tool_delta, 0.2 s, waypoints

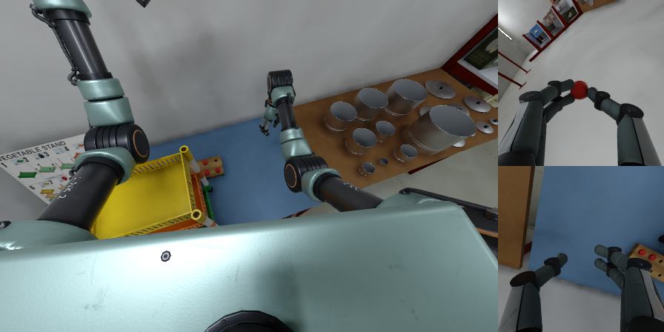R 100 602 496, 0 100 0, -73 0 -69, 40, tips 0 -29 146, 12 28 147, -12 28 147. L -148 116 560, 76 15 63, -51 74 44, 16, tips 0 17 144, 12 -18 146, -12 -16 145. Base. Camera 866, 0 89 45, 100 0 0

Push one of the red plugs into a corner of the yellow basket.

R501499500500500500500t500500500i500500500m500500500 L501499501500500500486t500474487i500525489m500524489 B497506533
